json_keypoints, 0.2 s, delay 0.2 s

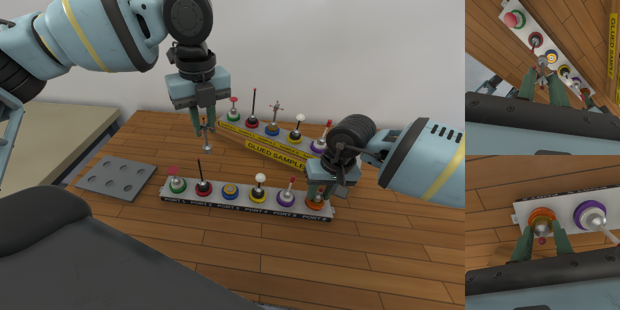R 524 -66 72, 0 -1 -100, -36 93 -1, 32. L 449 229 261, 0 0 -100, 76 -65 0, 21. Base. Head 24 45. Camera 161 33 519, 65 29 -71, 41 -91 0
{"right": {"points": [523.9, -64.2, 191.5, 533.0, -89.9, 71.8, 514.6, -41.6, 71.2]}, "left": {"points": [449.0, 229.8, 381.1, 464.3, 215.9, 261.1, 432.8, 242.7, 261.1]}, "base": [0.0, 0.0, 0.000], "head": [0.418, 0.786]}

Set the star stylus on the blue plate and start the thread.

{"right": {"points": [523.2, -64.1, 191.8, 547.7, -74.1, 72.0, 499.0, -56.9, 71.7]}, "left": {"points": [456.3, 173.6, 322.9, 463.7, 166.4, 202.9, 448.5, 179.4, 202.9]}, "base": [0.0, 0.1, 0.000]}
